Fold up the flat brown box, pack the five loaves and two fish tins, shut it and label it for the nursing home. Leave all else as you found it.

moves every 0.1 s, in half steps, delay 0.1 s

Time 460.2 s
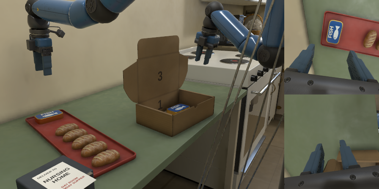C517 R569551535487597521569524432036e613532462 L405549480493600504566508426073e474491431

R500512500e500512500 L500512500e500514500
R500526500e499528503 L502526499e500528500
R500536500e498538501 L502538499e500538500
R500546500e501540497 L500546500e500540500
R500550500e503540495 L500550500e500540500
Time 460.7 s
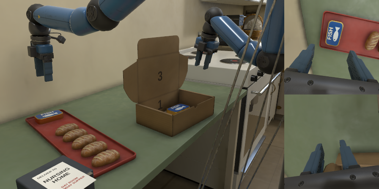C517 R569560535487597521569524432036e613540462 L405557480494600504566508426073e474499431

R500544500e501540497 L500544500e500540500
R500538500e500540500 L500536500e500540500
R500536500e499540503 L500536500e500540500
R500536500e499540503 L500538500e500540500
R500540500e500540500 L500540500e500540500
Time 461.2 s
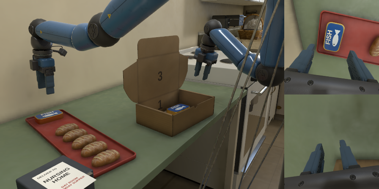C517 R569572535487597521569524432036e613551462 L405569480493600504566508426073e474510431

R500540500e500540500 L500538500e500540500
R502538499e500540500 L500538500e500540500
R502536499e500540500 L500538500e500540500
R500538500e500540500 L500538500e500540500
R500534500e499540503 L500532500e500540500
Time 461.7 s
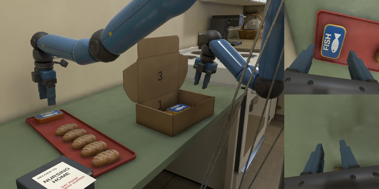C517 R569583535487597521569524432036e613562462 L405580480493600504566508426073e474521431

R500522500e496536506 L500522500e500534500
R500508500
hold
hold
hold
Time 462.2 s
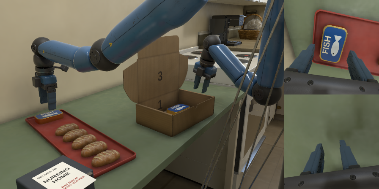C517 R569585535487597521569524432036e613567462 L405583480493600505566508426073e474526431

hold
L499522498500502500500
L499544498
L497548499
L497540499
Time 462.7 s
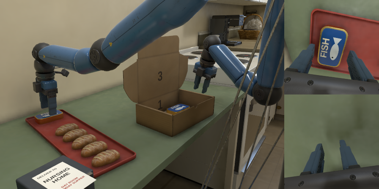C517 R569586535487597521569524432036e613567462 L405589480494600504566508425073e474526431

L500532500
L500526500
L500514500
hold
hold
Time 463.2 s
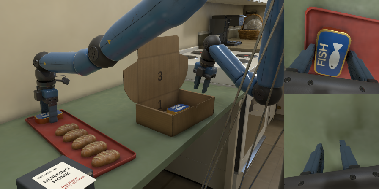C517 R569586535487597521569524432036e613567462 L405596480493600505566508425073e473523432

L502500499500500500495
hold
hold
hold
L500500500500500500495
hold
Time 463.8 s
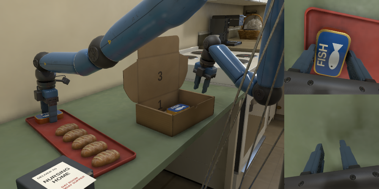C517 R569586535487597521569524432036e613567462 L405596480493600505566508425068e473524432

L501500497500500500495
hold
hold
L500500500500500500495
hold
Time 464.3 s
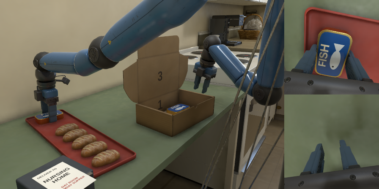C517 R569586535487597521569524432036e613567462 L405596480493600505566508425061e473524432

hold
R500496500 L500496500
R500488500e500488500 L500488500e502490499
R500474500e500474500 L500474500e500474500
R502462499e500462500 L500460500e500462500
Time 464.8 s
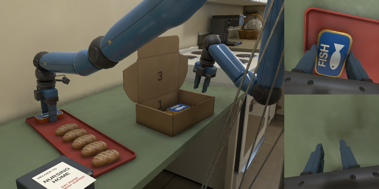C517 R569584535487597521569524432036e612566463 L405595480494600504566508425060e473523431

R502454499e499460503 L500450500e502462499
R502452499e497460503 L500448500e502464499
R500456500e499462503 L500456500e502464499
R500460500e500462500 L500460500e500462500
R500462500e500460500 L500460500e500462500
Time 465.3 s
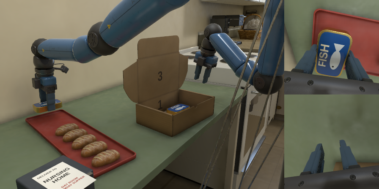C517 R569571535487597521569524432036e612553463 L405582480493600505566508425060e473511431

R499460498e500460500 L500458500e500462500
R501462497e501460497 L502460499e500462500
R502460499e500460500 L502458499e500462500
R500460500e500460500 L500460500e500460500
R500460500e500460500 L500460500e500460500
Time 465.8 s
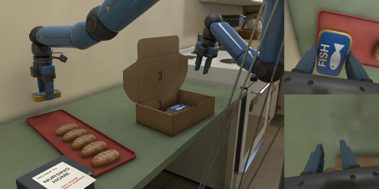C517 R569560535487597521569524432036e612542463 L405571480493600505566508425060e473500431

R500462500e500460500 L500460500e500460500
R500464500e502460499 L500462500e500460500
R502464499e501460497 L502462499e500460500
R502470499e503460495 L502468499e498458501
R500480500e503470495 L500480500e498466501
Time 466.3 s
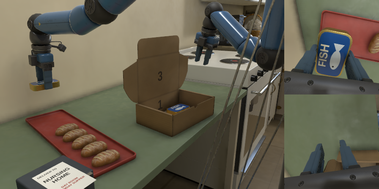C517 R569550535487597521569524432036e612531463 L405561480493600505566508425060e473488431

hold
hold
L500498500
hold
hold
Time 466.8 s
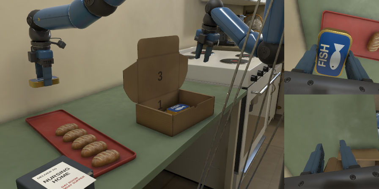C517 R569548535487597521569524432036e613529462 L405559480493600505566508425060e473487432

L522502482
L543506465
L553510455
L561508449
L575514440499498498500
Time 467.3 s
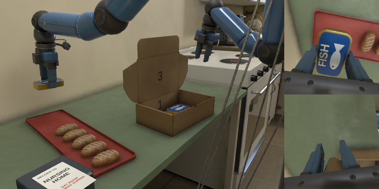C517 R569548535487597521569524432036e613529462 L414561473493600505566508425060e485505422

L582516435
L583516433
L583516433499498498500
L583516433
L584516435
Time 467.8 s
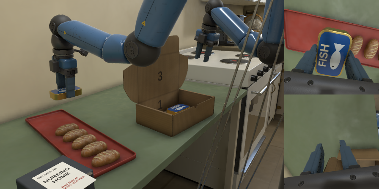C517 R569548535487597521569524432036e613529462 L436565454494600505567508426060e507523406

L584518435
L581518434499498498500
L581516434
L582516435
L583516437497498499500
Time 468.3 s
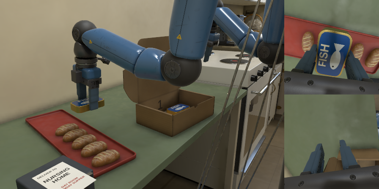C517 R569548535487597521569524432036e613529462 L457569438494600505568508427060e526529393

L583512450
L584510468
L588506492
L590502517501498497500
L590498538
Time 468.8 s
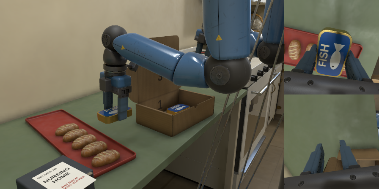C517 R569548535487597521569524432036e613529462 L483573428494600504569507428060e549528375

L590496551
L587496560499498498500
L580498566
L575498575
L571498582
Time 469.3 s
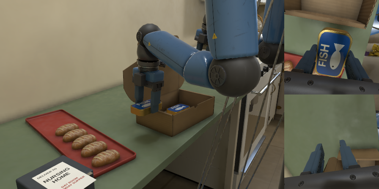C517 R569548535487597521569524432036e613529462 L507572443495600503570506429060e543528371

L568500585501498497500
L566500586
L548510577
L524528566
L497546556
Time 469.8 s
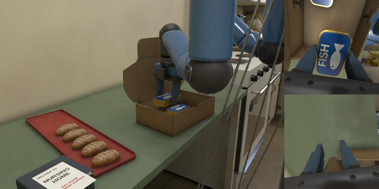C517 R569548535487597521569524432036e613529462 L522573462495600503570506429060e536529383

L474560544
L469566533
L473562528
L482554516
L494544506
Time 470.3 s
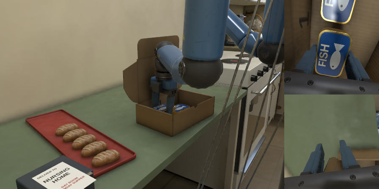C517 R569548535487597521569524432036e613529462 L517591474496600503570505429060e534529394

L500528500
L500510500
hold
hold
L500500500500498500510
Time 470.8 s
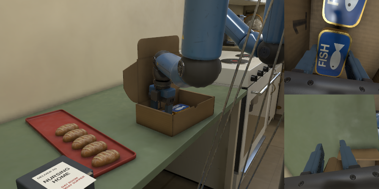C517 R569548535487597521569524432036e613529462 L517596474496600504570506429060e534529394

L500500500500500500507
hold
L500500500500500500500
hold
hold
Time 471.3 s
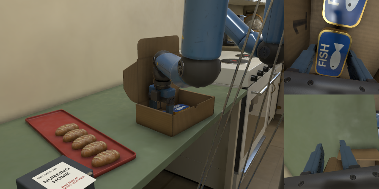C517 R569548535487597521569524432036e613529462 L517597474496600504571505429067e534529394

L500490500
L500464500
L505436496
L513420487
L515416476500500500495
